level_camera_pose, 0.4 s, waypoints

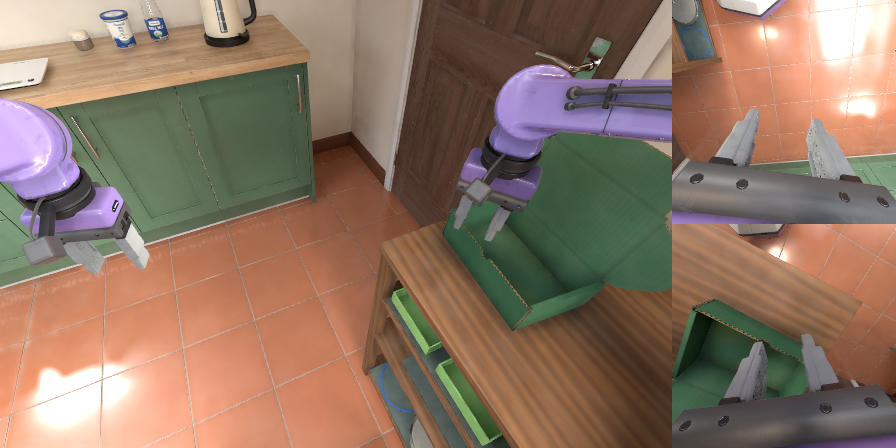R 229 400 358, 0 100 0, -86 0 51, 40. L -327 400 288, 0 100 0, -99 0 -13, 56. Base. Head -7 48. Camera 558, 0 74 67, 100 0 0
R557600339500600500414500551040 L418600322500600500401500487056 B500500500 E500500

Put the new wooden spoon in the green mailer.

B500500371
